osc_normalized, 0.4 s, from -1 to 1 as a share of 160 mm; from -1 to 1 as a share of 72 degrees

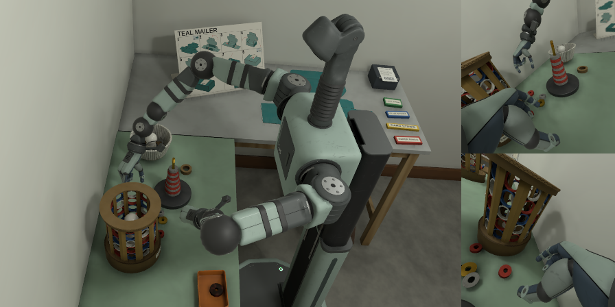R 569 -158 114, -20 25 -95, 77 64 1, 35, tips 12 7 104, 13 72 105, 5 37 62, -8 34 55. L 369 -9 118, -23 -39 -89, -87 50 1, 38, tips 13 -5 104, 13 -74 106, 5 -36 62, -8 -34 55. Base. Camera 495 928 1368, -16 -69 -70, -99 11 11

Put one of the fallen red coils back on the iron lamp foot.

[0.019, 0.133, -0.177, -0.040, -0.034, 0.058, 0.13, 0.000, 0.000, 0.000, 0.000, 0.000, 0.000, 0.000, 0.000, 0.000, 0.000, 0.000, 0.000, 0.000, 0.002, 0.000, 0.000, 0.000, 0.000, 0.05, 0.000, 0.000, 0.000, 0.000, 0.000, 0.000, 0.000, 0.000, 0.000, 0.000, 0.000, 0.000, 0.000, 0.000, 0.000]
